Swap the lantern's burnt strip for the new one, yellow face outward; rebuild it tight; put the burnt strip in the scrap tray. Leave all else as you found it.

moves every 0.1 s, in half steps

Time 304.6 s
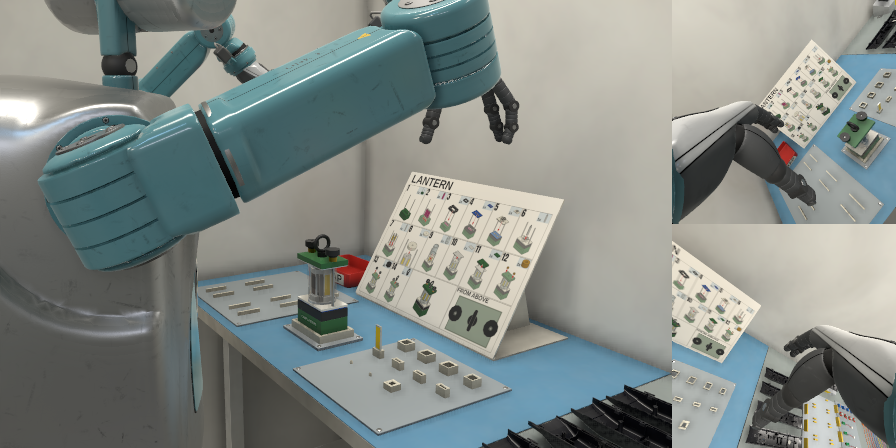C512 R546517477500600500595500531096t515488623i521606624m504606625e524492399 L473524562500600500405500469096t515512623i521394624m504394625e396524562

hold
R498494500e501504504 L498494500
R498478500e504510513 L498480500e506488501
R496460499e499508518 L498462500e508474501
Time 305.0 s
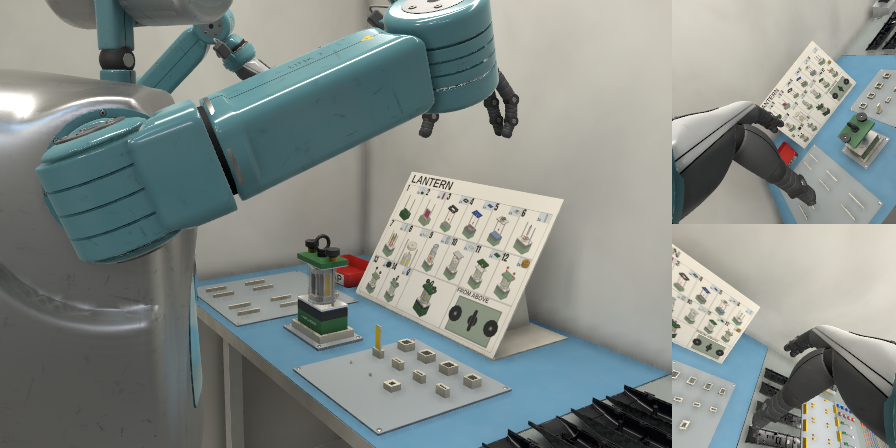C512 R546514477500600500595500531096t515488623i521606624m504606625e525493401 L472522562500600500405500469096t515512623i521394624m504394625e397523562

R498450500500500498500e494498521 L498448500500500498500e512462502
R500460500e495494515 L498460500e506468501
R500468500e494492511 L500468500e502470500
R500472500e494490511 L502472500e500470498
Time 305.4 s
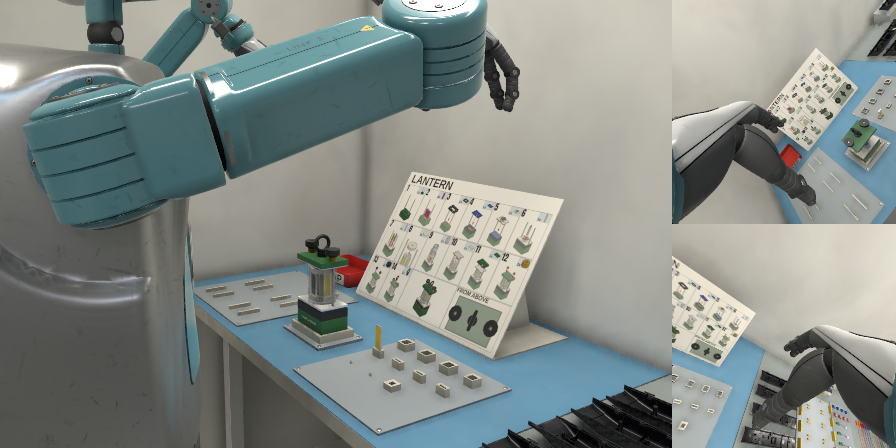C512 R546505477501600500595499531096t515488623i521606624m504606625e523492404 L472513562501600500405501469096t515512623i521394624m504394625e398516562

R500474500e494490511 L502472500e502470498
R502474500e494492513 L502472500e502472498
R504474501500500502500e491500519 L502474500e502472498
Re493510519 L502484500500500502500e502482498
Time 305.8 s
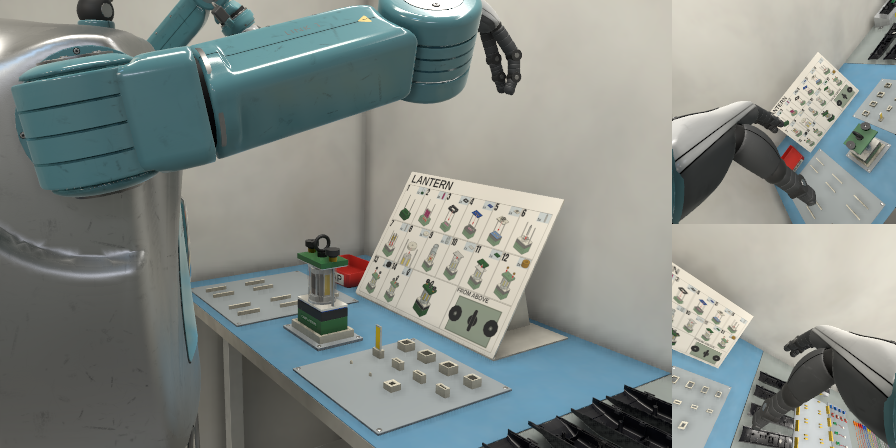C512 R546500477500600500595500531096t515488623i521606624m504606625e522490407 L472507562501600500405501469096t515512623i521394624m504394625e398510562

Le502496500
hold
R502502500
hold
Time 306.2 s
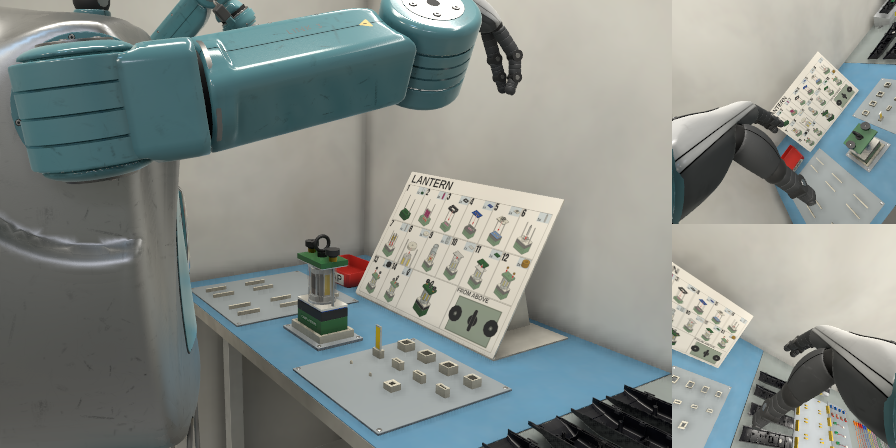C512 R546500477500600500595500531096t515488623i521606624m504606625e521492408 L473507562500600500405500469096t515512623i521394624m504394625e398509562

hold
R496524487e511514480
R494552475e524520455
R492576464e529522434
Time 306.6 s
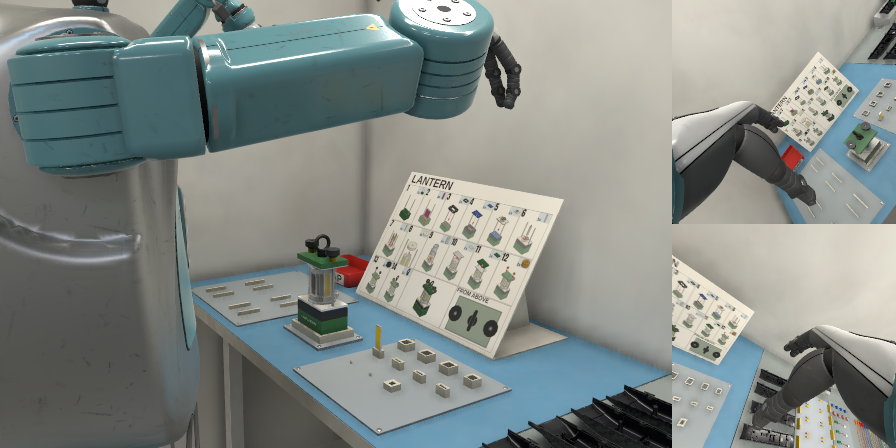C512 R545507474500600500595500531096t515488623i521606624m504606625e524494404 L472507562500600500405500469096t515512623i521394624m504394625e398509562

R492584462e528516430
R490586460e522508429
R490588460e517514434
R488586460e513530443
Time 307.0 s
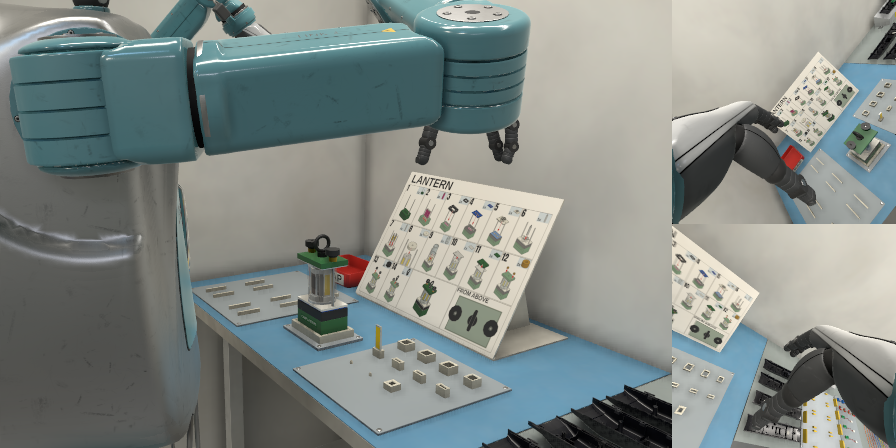C512 R543526466500600500595500531096t515488623i521606624m504606625e528497389 L472507562500600500405500469096t515512623i521394624m504394625e398509562

R489590458e510548451
R490588460e507552455
R490584460e503548456
R492576464
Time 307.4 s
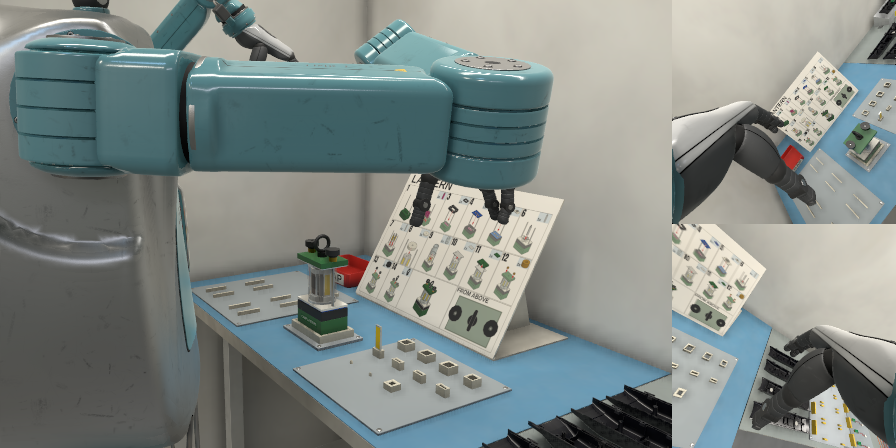C512 R541544457500600500595500531096t515488623i521606624m504606625e530507379 L473507562500600500405500469096t515512623i521394624m504394625e398509562

R494558473
R496534485
hold
R500500500
hold
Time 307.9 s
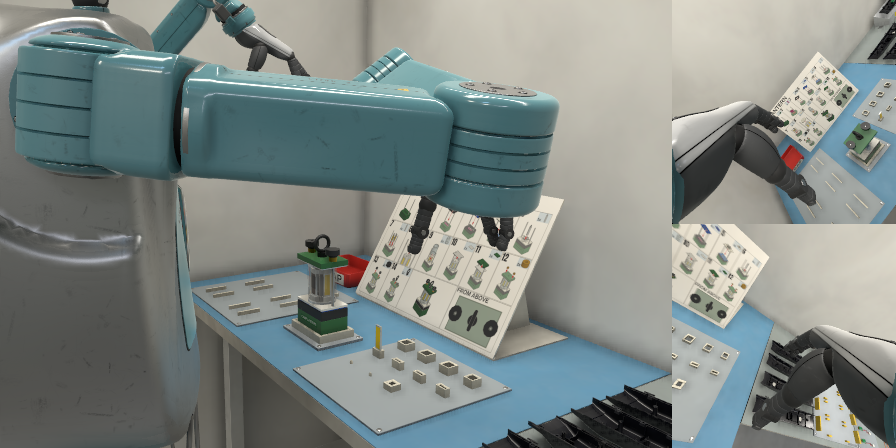C512 R540550454500600500595500531096t515488623i521606624m504606625e530512375 L472507562500600500405500469096t515512623i521394624m504394625e398509562

hold
L502502500
L506506499498500498500
R500500500 L516514499493498495500
L527526498489498494500e510520500
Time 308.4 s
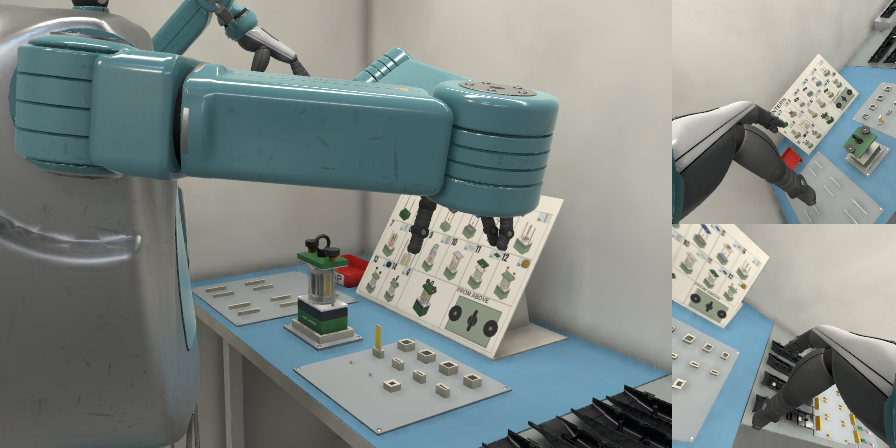C512 R540550454500600500595500531096t515488623i521606624m504606625e530512375 L475510562502600497405501468096t515512623i521394624m504394625e398510562

L539538496483496491500e512528500
L552546490480496489500e510534500
L561558484474496488500e514538498
L571562477470496485500e517542497
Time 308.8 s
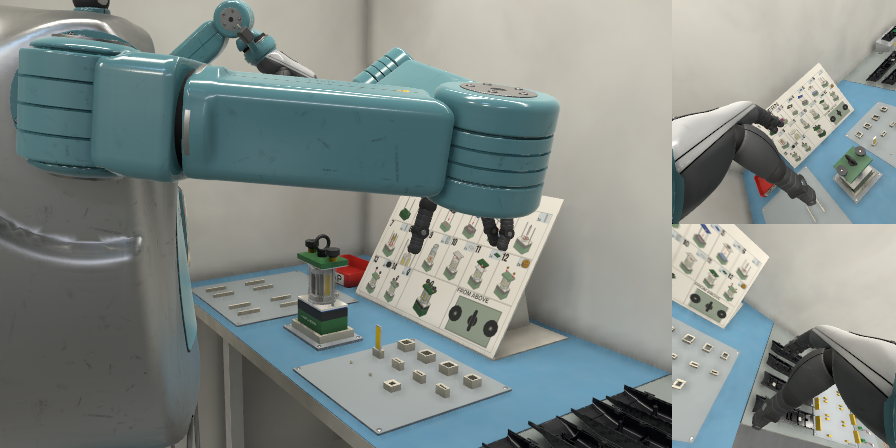C512 R541550454500600500595500531096t515488623i521606624m504606625e530512375 L487520559510598481406503466096t515512623i521394624m504394625e401516562

L576568468468496485500e527552494
L582572455466496484500e532554493
L587572441464498484500e532552491
L584572431464500486500e534550489
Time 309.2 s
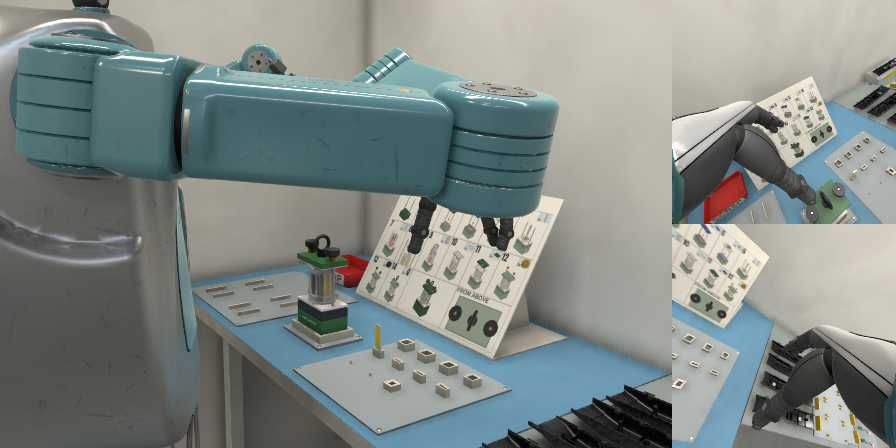C512 R540550454500600500595500531096t515488623i521606624m504606625e530512375 L504534548520588458407503463096t515512623i521394624m504394625e407526561

L582566420464502486500e541550486
L577560411464502486500e541548484
L570554406465502488500e541542484
L560548405469504491500e539536486
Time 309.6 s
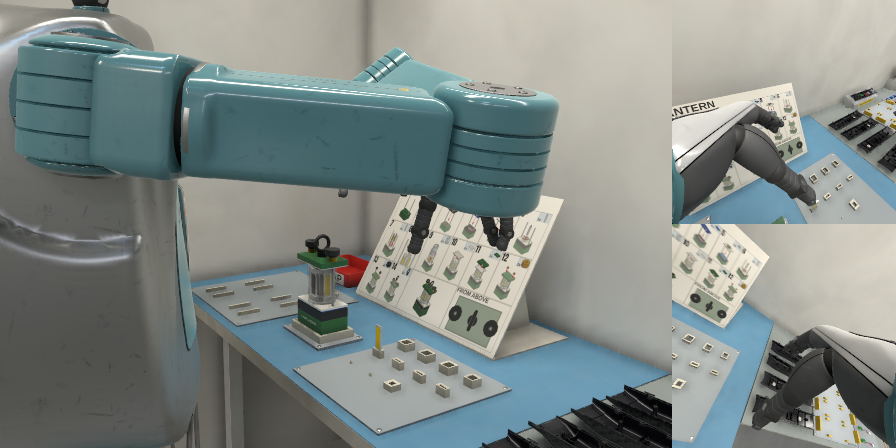C512 R540550454500600500595500531096t515488623i521606624m504606625e530512375 L520546529525573437407502464096t515512623i521394624m504394625e415536558

L550540407473506492500e537530486
L541530413475506492500e533524487
L531524424479506494500e528520488
L522518441485504495500e522514489
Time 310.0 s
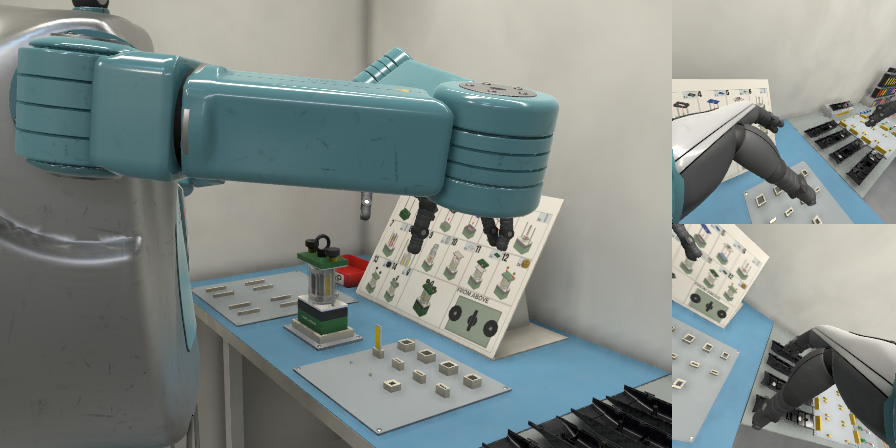C512 R540550454500600500595500531096t515488623i521606624m504606625e530512375 L528552511525561425405500468096t515512623i521394624m504394625e423541555

L513512458488504498500e515510492
L506506475e509506495
L504502490498500500500e504502499
hold
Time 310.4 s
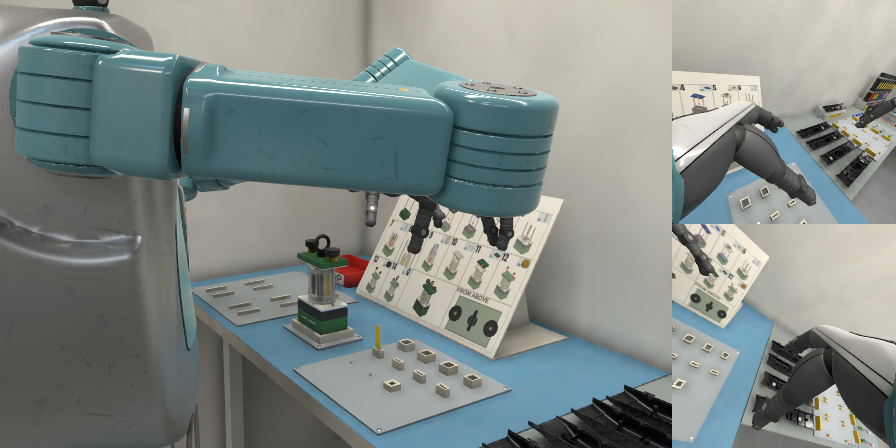C512 R540550454500600500595500531096t515488623i521606624m504606625e530512375 L529553506525557422405500469096t515512623i521394624m504394625e425542554

hold
hold
Le499514492
L500500500e504536478
Le508554463
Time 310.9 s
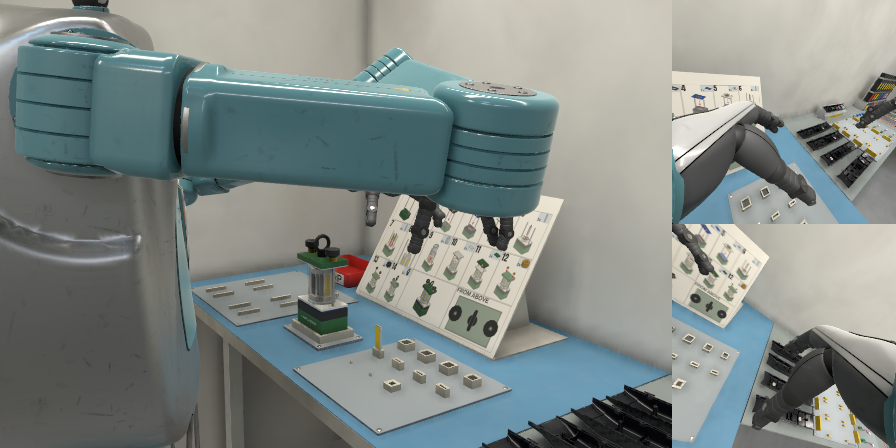C512 R540550454500600500595500531096t515488623i521606624m504606625e530512375 L529553506525557422405500469096t515512623i521394624m504394625e425546552

Le512560453
Le515560448
Le519558444
Le524554441
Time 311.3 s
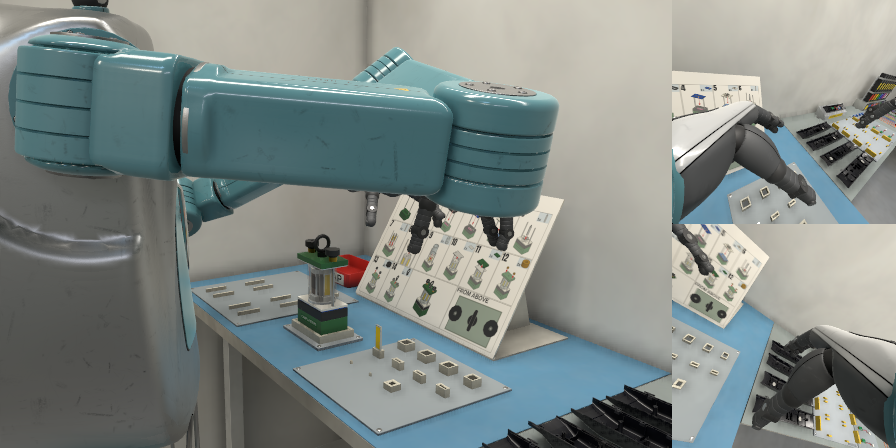C512 R540550454500600500595500531096t515488623i521606624m504606625e530512375 L529553506525557422405500469096t515512623i521394624m504394625e428558542

Le527550435
Le523536447
hold
hold
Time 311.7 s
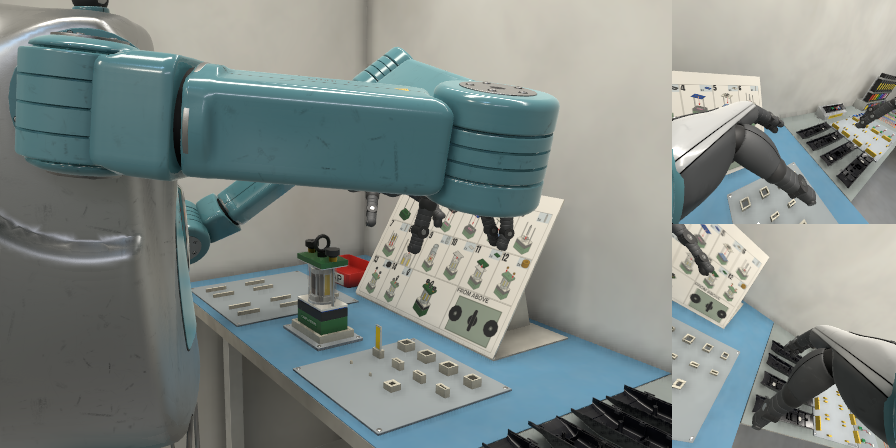C512 R540550454500600500595500531096t515488623i521606624m504606625e530512375 L529553506525557422405500469096t515512623i521394624m504394625e433565532

hold
hold
hold
B498505505
B495518518
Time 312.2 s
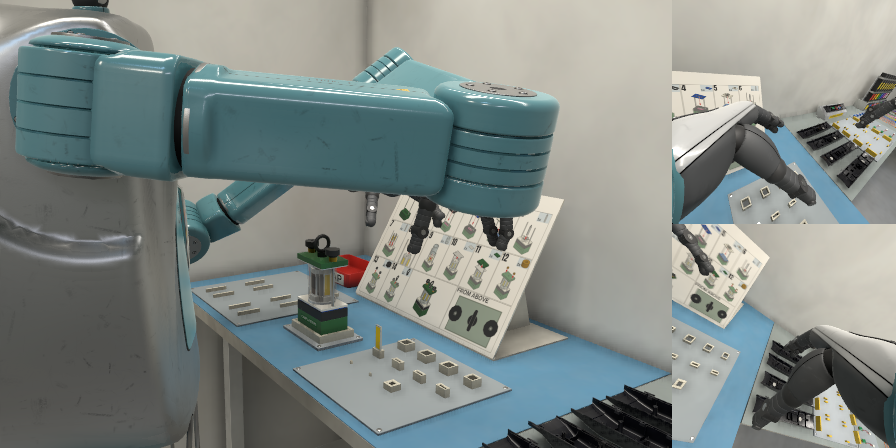C512 R540550455500600500595500531096t515488623i521606624m504606625e530512376 L529553507525558422405500469096t515512623i521394624m504394625e432565533

B490532533
B485544545
B483551551
B483551552
